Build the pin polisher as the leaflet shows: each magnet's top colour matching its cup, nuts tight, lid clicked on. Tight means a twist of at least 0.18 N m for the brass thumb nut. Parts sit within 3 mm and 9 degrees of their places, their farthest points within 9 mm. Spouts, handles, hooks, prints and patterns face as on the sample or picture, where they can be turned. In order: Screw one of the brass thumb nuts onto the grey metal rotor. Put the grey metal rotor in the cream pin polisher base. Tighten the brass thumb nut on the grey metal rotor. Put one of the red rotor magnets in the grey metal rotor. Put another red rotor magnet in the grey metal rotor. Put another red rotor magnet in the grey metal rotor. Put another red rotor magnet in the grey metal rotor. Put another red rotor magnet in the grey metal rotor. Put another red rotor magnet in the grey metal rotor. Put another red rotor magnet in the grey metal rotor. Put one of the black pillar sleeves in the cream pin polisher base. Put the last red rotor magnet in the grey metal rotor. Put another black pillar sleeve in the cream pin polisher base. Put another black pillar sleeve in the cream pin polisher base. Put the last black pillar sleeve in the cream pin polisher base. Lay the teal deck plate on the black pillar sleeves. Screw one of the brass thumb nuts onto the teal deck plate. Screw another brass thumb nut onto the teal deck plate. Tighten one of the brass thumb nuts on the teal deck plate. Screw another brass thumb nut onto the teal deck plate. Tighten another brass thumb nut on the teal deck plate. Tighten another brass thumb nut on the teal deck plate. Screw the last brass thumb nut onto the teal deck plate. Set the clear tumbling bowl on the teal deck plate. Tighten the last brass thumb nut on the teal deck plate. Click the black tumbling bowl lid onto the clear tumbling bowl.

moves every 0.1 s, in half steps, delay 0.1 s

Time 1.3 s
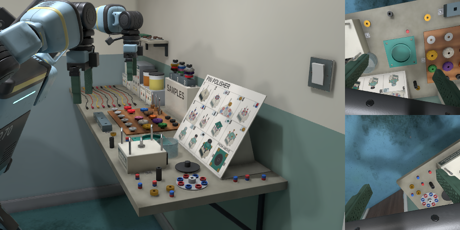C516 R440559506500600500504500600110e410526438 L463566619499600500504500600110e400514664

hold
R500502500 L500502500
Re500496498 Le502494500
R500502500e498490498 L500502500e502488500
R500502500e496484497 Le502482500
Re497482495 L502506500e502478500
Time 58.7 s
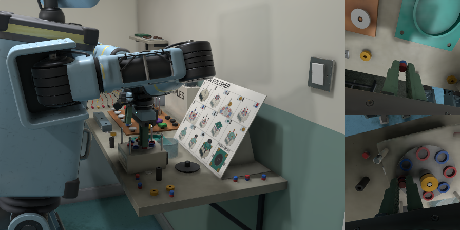C516 R479611553501600500464501593013e516532490 L456613623485599494536500407013e401536664

hold
R500500500
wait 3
R500500500500500500508
R500502500
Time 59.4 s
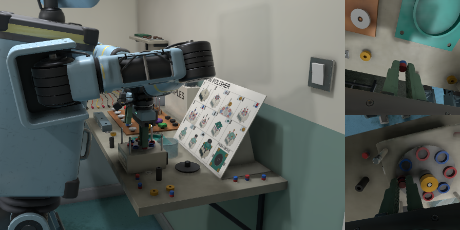C516 R479611553501600500464501593013e516532490 L456613623485599494536500407013e401536664

hold
hold
L503498494
L506496479500498500500
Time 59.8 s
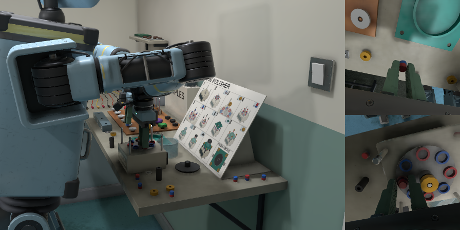C516 R479611553501600500464501593021e516532490 L456613623485599494536500407013e401536664

R500492500 L513492456500496500500
R500476500 L522486429500494500500
R505460493500508500500 L528480407500492500500
R516456476500526500500 L529476397498490500500e592480473
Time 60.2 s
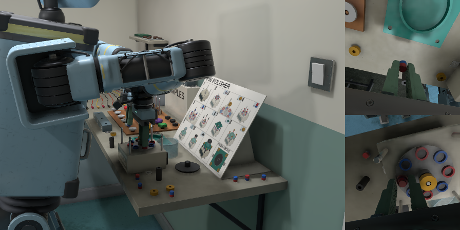C516 R479609553501600500464501593021e516531490 L459612614486599494538500408013e409535663

R527466458500548498500 L530476393498488500500e597476464
R538482441500568498500 L532474392500488500500
R546494431498580498509 L532472396498490500500
R549500427498582498500e509486420 L528474403498490500500
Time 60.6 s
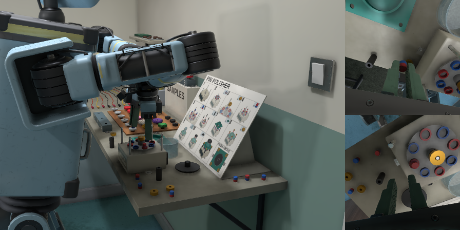C516 R484602545502600499497501600021e518526480 L466606591486599493546500411013e430530655

R546500429498582498500e505486422 L524482419500492500500
R544500428498584498500e501492419 L517498444500494500500
R545500426496584497500e497496420 L509510469
R546498429496584497500e493496422 L504508488498498500500
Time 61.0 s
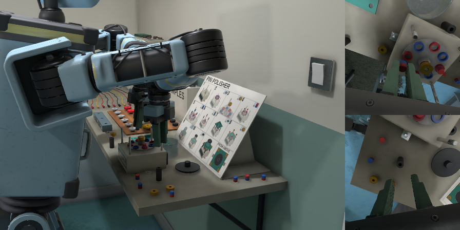C516 R494602529503600497557501582030e519523462 L471603573487599492551500414013e445528645

R548500433496584497500e492498426 L500504498
R549500439496584499500e491502434
R551500448496582499500e489502443
R556498459496582499500e489500458
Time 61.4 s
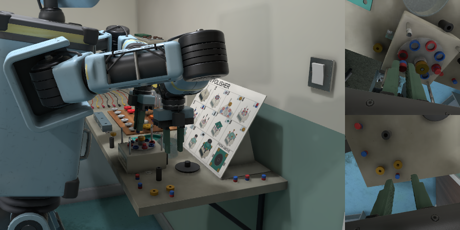C516 R505602515501600494595501532030e517523446 L471604572487599491552500415013e447529644

R558500469496584499500e491500470
R562500482496584499500e496502485
R564500494496582499500e500502498
R566502505496582501500e504506511
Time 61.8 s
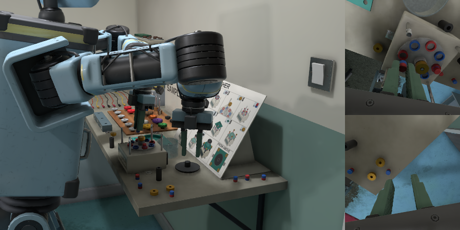C516 R517601508497600492595501470030e515523438 L471604572487599491552500415013e446529644

R570500516498582502500e507504521
R573502524498584502500
R574502531498584502500
R575500535498582500500
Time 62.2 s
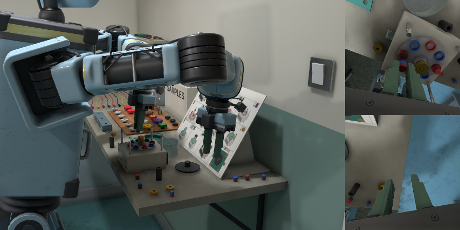C516 R533601511490599494559501419030e517525443 L471604572487599492552500415013e446529644

R577500537498582502500
R577502537498582502500
R577502537500582502500
R577504535500584502500e505514558
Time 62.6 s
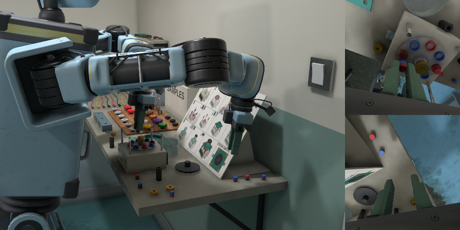C516 R549601519486599500500500400030e519528454 L471604572487599492552500415013e446529644

R574512533500580500500
R562534529500566500500
R541562523504546503500
R511586520509524510500
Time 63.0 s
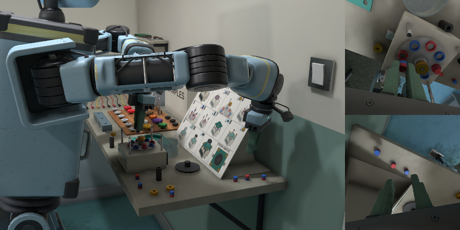C516 R565604526487599508445500417030e520534467 L471604572487599492552500415013e446529644

R489588514512506514500
R482568513514500514500
R486538510511500510500
R493516505505500505500
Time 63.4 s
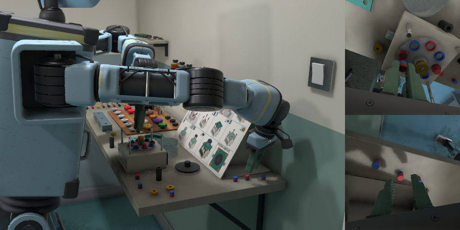C516 R565621530478596518436500423030e520547472 L471604572487599492552500415013e446529644

hold
hold
R499510508 L500516500500500502500
R498520514 L500530500
